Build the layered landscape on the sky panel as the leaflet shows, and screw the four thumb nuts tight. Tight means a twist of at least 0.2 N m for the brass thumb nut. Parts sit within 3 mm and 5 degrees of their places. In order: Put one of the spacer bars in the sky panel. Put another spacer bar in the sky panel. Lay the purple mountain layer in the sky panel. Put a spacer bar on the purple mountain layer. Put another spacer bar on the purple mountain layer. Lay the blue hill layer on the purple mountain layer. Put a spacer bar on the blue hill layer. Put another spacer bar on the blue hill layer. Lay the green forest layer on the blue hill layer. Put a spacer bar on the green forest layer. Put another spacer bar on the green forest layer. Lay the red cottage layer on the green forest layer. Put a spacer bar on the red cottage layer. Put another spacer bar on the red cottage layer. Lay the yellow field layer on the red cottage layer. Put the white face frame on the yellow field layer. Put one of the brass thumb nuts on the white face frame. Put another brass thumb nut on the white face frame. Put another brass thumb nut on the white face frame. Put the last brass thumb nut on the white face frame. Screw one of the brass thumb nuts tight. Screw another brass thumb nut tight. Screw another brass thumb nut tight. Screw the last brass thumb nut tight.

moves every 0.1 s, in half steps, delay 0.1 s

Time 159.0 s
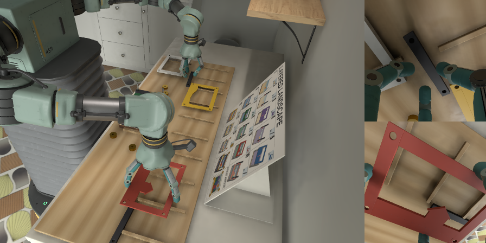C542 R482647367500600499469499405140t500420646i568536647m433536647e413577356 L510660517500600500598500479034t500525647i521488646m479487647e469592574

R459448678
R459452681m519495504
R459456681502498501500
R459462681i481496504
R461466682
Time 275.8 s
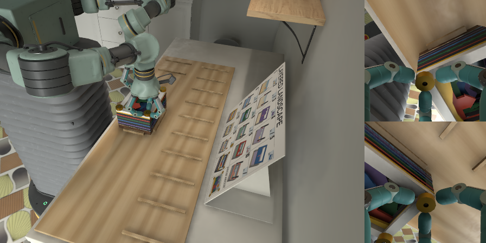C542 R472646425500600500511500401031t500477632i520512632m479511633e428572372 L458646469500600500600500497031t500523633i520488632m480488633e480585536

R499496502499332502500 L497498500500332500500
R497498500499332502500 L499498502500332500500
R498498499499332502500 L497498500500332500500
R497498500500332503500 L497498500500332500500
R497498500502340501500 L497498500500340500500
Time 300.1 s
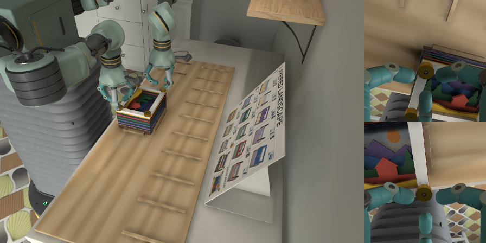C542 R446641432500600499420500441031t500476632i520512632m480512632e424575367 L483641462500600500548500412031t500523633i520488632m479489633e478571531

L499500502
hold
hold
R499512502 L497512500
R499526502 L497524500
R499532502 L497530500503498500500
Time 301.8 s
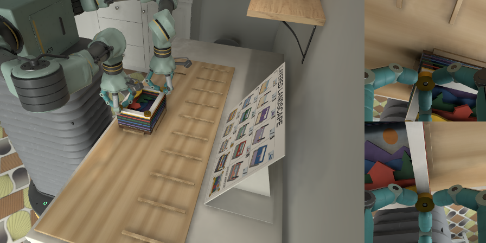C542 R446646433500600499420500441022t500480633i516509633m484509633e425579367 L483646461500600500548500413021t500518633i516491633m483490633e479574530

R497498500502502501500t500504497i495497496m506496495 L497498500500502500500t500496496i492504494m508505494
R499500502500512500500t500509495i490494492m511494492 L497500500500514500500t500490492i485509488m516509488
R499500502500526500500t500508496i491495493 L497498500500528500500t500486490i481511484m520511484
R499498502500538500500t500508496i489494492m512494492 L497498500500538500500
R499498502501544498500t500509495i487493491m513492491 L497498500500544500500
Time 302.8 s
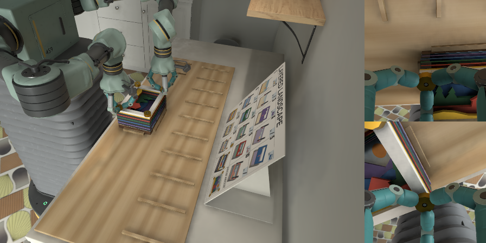C542 R446647433500600500403500476019t500482631i517505631m487511631e425583366 L483647461500600500510500401019t500518632i513490631m483493632e478572530

R499498502500530500500i478495485m516485485 L496498502500530500500t500487491i486513487m521508485
R499498502500522500500m515484485 L496498502500522500500
R499498502500518500500i477497485m515483485 L496498502500520500500
R499498502498516499500 L496498502500518500500i487514487m521507485
R499498502498516499500t500512492i476498484m514482485 L496498502501518498500
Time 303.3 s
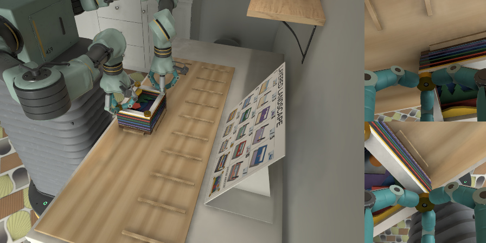C542 R446647433500600500400500492019t500482631i517504631m488512632e425584366 L483647461500600500495500400019t500518632i513490631m483493632e478572530

R499498502498518499500 L496498502501516498500
R499498502500518500500 L496498502501516498500t500488492i488514488m521505486
R499498502500518500500i476499484m514481485 L496498502500516500500
R499498502500496500500 L499498502500496500500i488515488
Ri475500484m513480484
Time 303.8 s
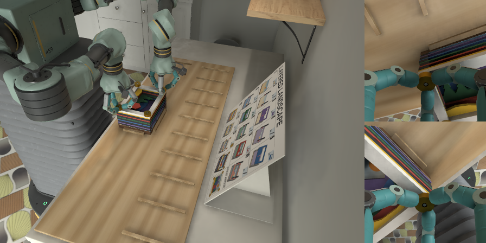C542 R446647433500600500400500500019t500482631i517505631m488512632e425584366 L483647461500600500487500401019t500518632i513490631m483494632e478571530

hold
L499498502
hold
R497498503500506500500i477500485 Li488515488m521504486
R497498503500518500500
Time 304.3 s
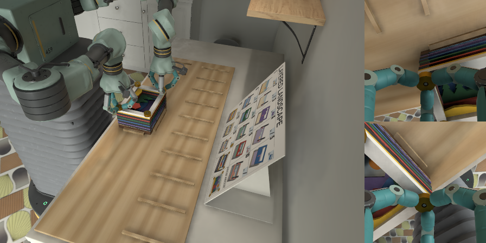C542 R446646432500600500400500496019t500482631i515508631m487512632e425584366 L483647461500600500491500400019t500518632i513490632m483493632e478571530

R497498503498530499500m513480484
R499498502498536499500
R499498502500540500500
R499498502500540500500 Li489516488m521503486
R499498502500538500500i481495486m512479484
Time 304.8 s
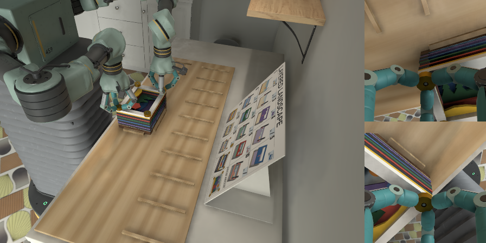C542 R446646433500600500401500516019t500481631i510513631m487511632e425586366 L483647461500600500491500400019t500518632i513490632m483493632e478571530

R500498500500530500500i485491488
R499498502500496500500 L499498502500500500500
R499498502500488500500
Ri486491488
Ri487490489
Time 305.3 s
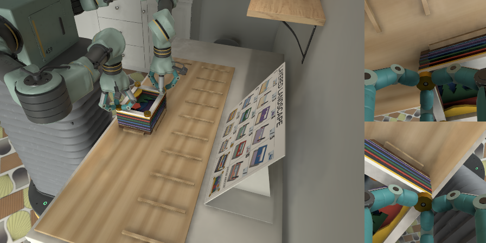C542 R446646433500600500402500520018t500481631i509513631m487510632e425586366 L483647461500600500492500400019t500518632i514491632m484493632e478572530

Li489516488m522502486
Rt500512493i490492492m512485487 Lt500490493i489512490m518504488
Rt500505497i496497497m505494496 Lt500496498i496505497m507501497
R502500501t500499500i501500500m499500500 L499500502t500501500i500499500m499500500
Rt500498500i502501500m498501500 Lt500502500i502499500m498499500
Rt500496500i503502500m497502500 Lt500504500i503498500m498498500
Rt500496500i503502500m496502500 Lt500504500i504498500m497498500
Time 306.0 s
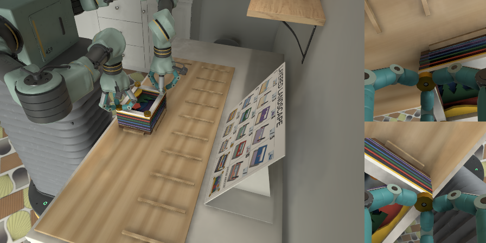C542 R446647433500600500402500520023t500478632i511514631m485511632e425586366 L483647461500600500492500400023t500520632i516490632m481492632e478572530

R497498500t500498500i503501500 Lt500503500
R496486502i504501500m497501500 L497484500i503499500m499498500
R500472500500498500500i505499501m498500500 L493470502500498500500i502499501
R523458493500480500500t500500501i505498502m498499501 L471458510500488500500m500498500
R554452484500460500500i504497502 L441454519500474500500m500499500
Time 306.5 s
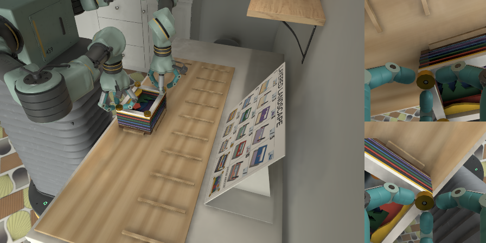C542 R447644432500600500402500518030t500476632i517514632m481512632e425584366 L483644462500600500493500400030t500523632i519488632m480489633e478570530

R587460475500436500500i503498501 L409462529500460500500i501500500m500499500
R608474469500420500500 L388472533500450500500
R610488468501418498500 L389488536500448500500
R599498470501426498500 L400500532500454500500
R573506477501444498500 L424508524499464502500
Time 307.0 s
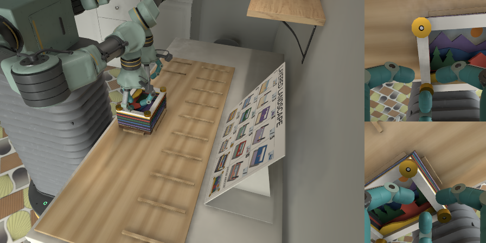C542 R465640427499600500404499472031t500476633i520512633m480512633e426576369 L464639467501600500521500402031t500523632i520488632m480488633e477567535

R548510485501462498500 L448510517499476502500
R525508492 L468508510
R511504496498490499500
hold
hold
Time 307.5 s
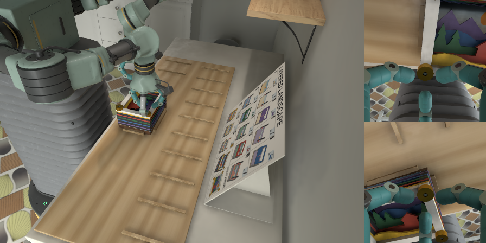C542 R472641425500600500410500456031t500476633i520512633m480512633e428576370 L458641469500600500532499405031t500523632i520488632m480488633e478569535

hold
R497512500 L497512500
R497524500 L498526499
R497530500 L499532502
R499524502 L499528502
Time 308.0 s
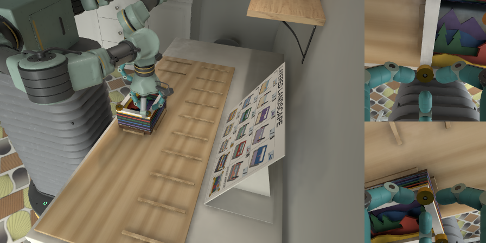C542 R472644425500600500410500456031t500476633i520512633m480512633e428578370 L458644469500600500532500405031t500523632i520488632m480488633e478572535

R499514502 L499516502
hold
hold
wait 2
Rt500506500i496497500m505497500 Lt500495500i496503500m504502500
R497500500 L499500502
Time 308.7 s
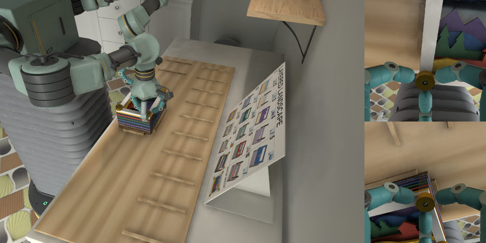C542 R472646425500600500410500456030t500476633i520512633m480512633e428579370 L458646469500600500531500405030t500523632i520488632m480488633e478573535

Ri496497500m505497500 Li496502500m504502500
Rt500503500i496497500m501499499 Lt500497500i496502500m504503500
Rt500501499i496498498m504497497 Lt500502500i499500500m502501500
R499498502500502500500t500506495i489494492m512493492 L497498500500502500500t500497498i494503496m506503496
R499498502500512500500t500510493i485492489m516491489 L497498500500514500500t500493495i488507492m511506492
